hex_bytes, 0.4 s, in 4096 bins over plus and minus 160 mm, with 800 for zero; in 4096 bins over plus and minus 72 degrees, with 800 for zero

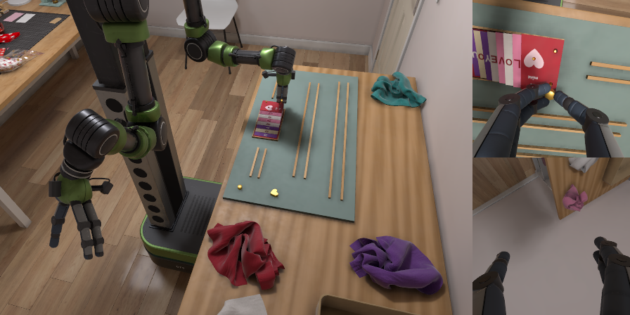R -357 630 339, -2 65 -76, 83 -41 -37, 126, tips 0 -75 146, 12 74 147, -12 74 147. L 155 901 1134, 0 100 0, 20 0 98, 5, tips 0 12 145, 12 -9 147, -12 -10 146. Base. Camera 985, -3 74 67, 100 4 0

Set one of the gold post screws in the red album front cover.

800800800800800800000800800800800800800800800800834808845800800800FFF800800800800800800800800800800800800
